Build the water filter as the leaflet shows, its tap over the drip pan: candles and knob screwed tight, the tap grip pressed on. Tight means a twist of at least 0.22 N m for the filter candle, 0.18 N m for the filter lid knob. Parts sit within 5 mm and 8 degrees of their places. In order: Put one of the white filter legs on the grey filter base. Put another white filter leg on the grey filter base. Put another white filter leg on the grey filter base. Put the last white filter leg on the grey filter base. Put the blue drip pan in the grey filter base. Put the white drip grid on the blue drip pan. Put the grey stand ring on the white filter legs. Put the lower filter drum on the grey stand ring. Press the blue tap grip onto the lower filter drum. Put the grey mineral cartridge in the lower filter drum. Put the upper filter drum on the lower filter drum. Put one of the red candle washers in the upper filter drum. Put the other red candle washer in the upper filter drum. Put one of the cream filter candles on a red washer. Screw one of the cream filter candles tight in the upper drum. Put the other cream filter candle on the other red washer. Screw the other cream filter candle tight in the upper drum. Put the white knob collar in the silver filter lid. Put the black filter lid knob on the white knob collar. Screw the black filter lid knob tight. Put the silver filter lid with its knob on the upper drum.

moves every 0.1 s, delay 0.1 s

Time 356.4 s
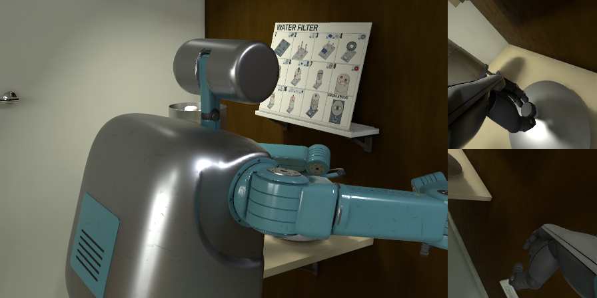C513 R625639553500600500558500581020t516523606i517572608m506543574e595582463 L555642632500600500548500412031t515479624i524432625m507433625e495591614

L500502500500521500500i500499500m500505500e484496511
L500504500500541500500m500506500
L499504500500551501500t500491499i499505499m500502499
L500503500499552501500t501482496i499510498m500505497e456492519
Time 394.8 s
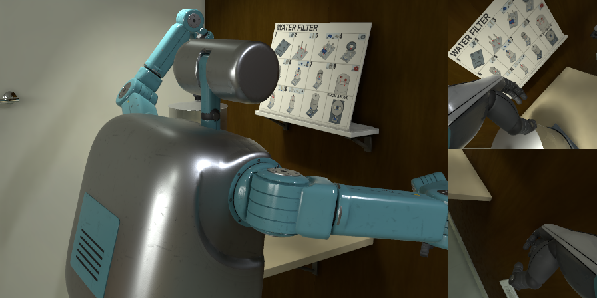C513 R625639553500600500558500581020t516523606i517572608m506543574e595582463 L500548653500600501410500457046t515484624i524423625m506423625e437554624

L526501469499503500500
L520500475499503500500
L515500482e506496500
L508500490500501499500e500496499
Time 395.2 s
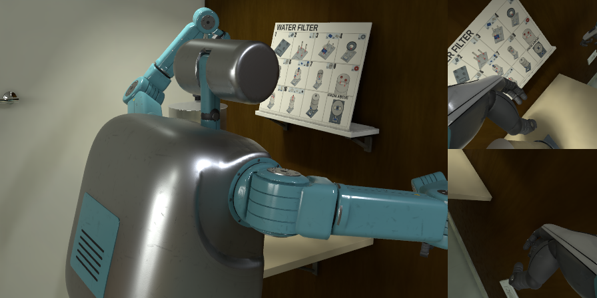C513 R625639553500600500558500581020t516523606i517572608m506543574e595582463 L511548639499600500408499460046t515484624i524423625m506423625e442553625

L503500497
hold
hold
L500500500
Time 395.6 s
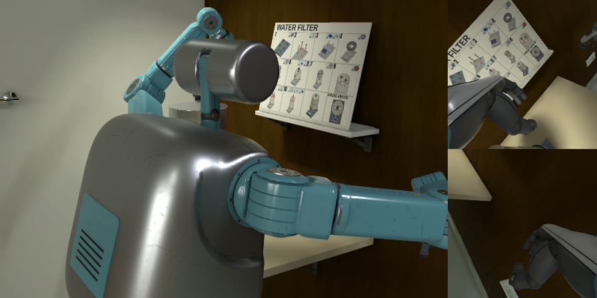C513 R625639553500600500558500581020t516523606i517572608m506543574e595582463 L513548637500600500408500461046t515484624i524423625m506423625e442552624

hold
hold
hold
hold
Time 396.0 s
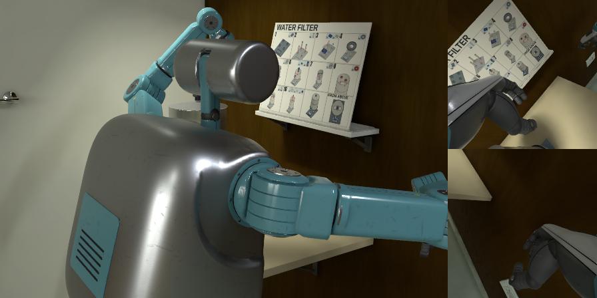C513 R625639553500600500558500581020t516523606i517572608m506543574e595582463 L513548637500600500408500461046t515484624i524423625m506423625e442552624

hold
hold
hold
